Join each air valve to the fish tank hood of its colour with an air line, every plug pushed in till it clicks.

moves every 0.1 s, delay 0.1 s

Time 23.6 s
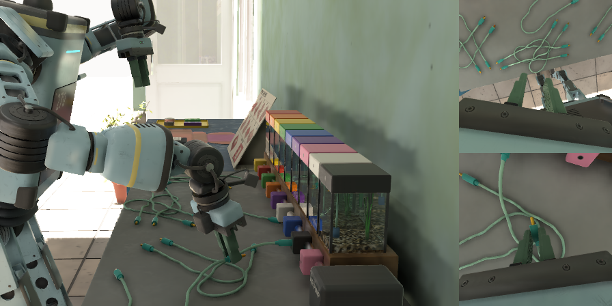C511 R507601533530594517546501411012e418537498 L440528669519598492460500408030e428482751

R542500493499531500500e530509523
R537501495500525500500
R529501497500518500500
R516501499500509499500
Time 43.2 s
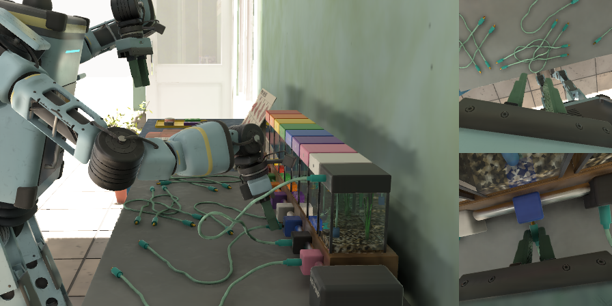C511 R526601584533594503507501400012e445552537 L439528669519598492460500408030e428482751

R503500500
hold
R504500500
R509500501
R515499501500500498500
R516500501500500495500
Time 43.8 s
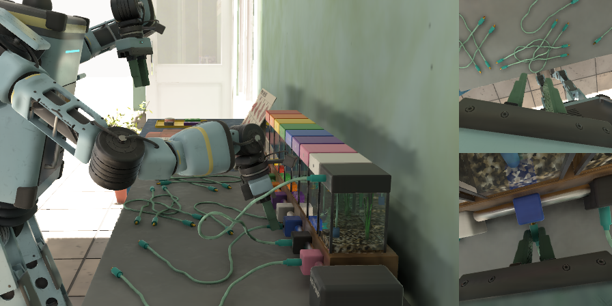C511 R527601584533594503507501400012e446551539 L439528669519598492460500408030e428482751

R517500501500500491500
R518500501501500493500
R517499501501500496500
R513499500501500497500
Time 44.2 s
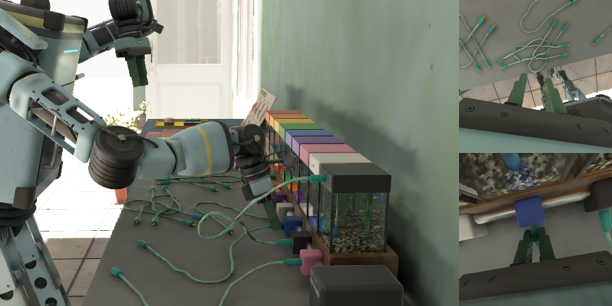C511 R528601584535594502506500400012e446552539 L438527669520598492460500408030e428482751

R509499500501500497500
hold
R509500501500500497500
hold
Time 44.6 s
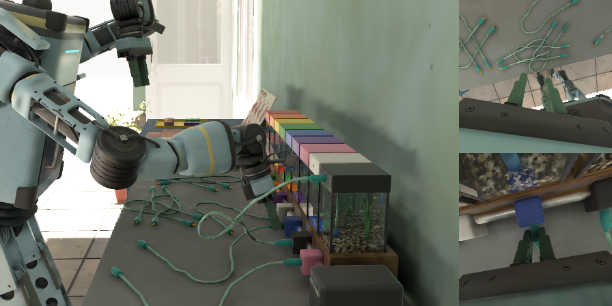C511 R528601584534594502506500400012e446552539 L439528669519598492460500408030e428482751

hold
R505500500501500499500
R501500500501500500518
R500500500500500500500
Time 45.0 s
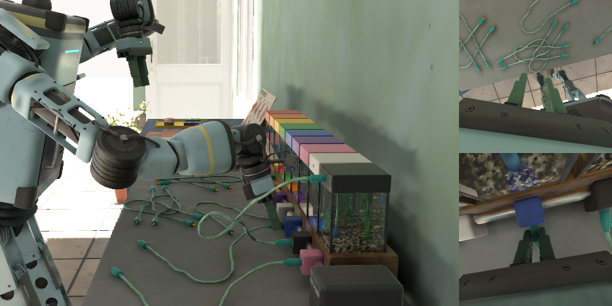C511 R528601584533594503506501400012e446552538 L439528669519598492460500408030e428482751

R500501500
hold
R499498500
R494490500e500496492
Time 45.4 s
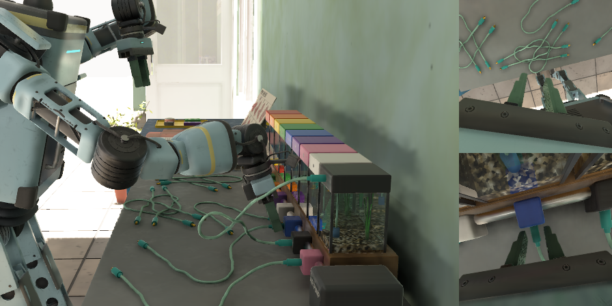C511 R528601584533594502506500400030e446552538 L440528669519598492460500408030e428482751

R488481501500503500500
R481478507500513500500
R476481515500523500500
R476491519500528500500
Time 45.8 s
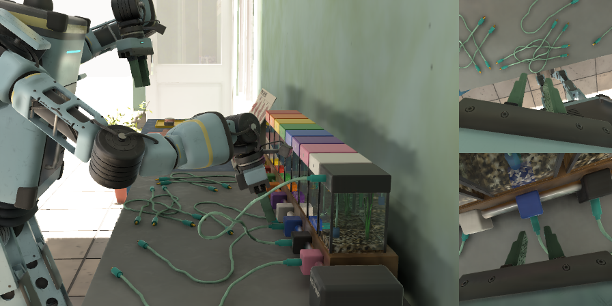C511 R521593586534594498493500400030e446552537 L440528669519598492460500408030e428482751

R479499521500530500500
R480504521500531500500
R479505522500531500500
R478506522500531500500e501509532
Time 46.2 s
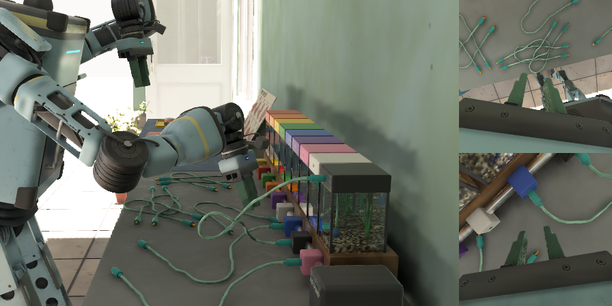C511 R511593595529594483449500414030e446557549 L440528669519598492460500408030e428482751

R478507523500531500500e500508532
R478509522500530500500
R480511520500528501500
R485510515500523500500
